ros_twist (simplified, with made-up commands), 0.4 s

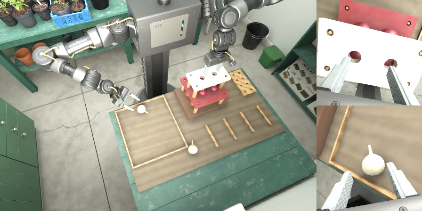R 359 -300 102, 29 58 -76, 54 -75 -38, 58. L 428 115 303, 0 0 -100, 1 -100 0, 62. Base. Camera 910 -359 1068, -45 17 -88, 36 93 0

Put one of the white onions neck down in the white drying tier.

right_twist: {linear: {x: -0.008, y: 0.002, z: -0.038}, angular: {x: 0.00, y: 0.00, z: 0.00}}
right_gripper: {position: 0.058}
left_twist: {linear: {x: -0.002, y: 0.162, z: 0.031}, angular: {x: 0.00, y: 0.00, z: 0.00}}
left_gripper: {position: 0.080}
cmd_vel: {linear: {x: 0.000, y: 0.000}, angular: {z: 0.000}}
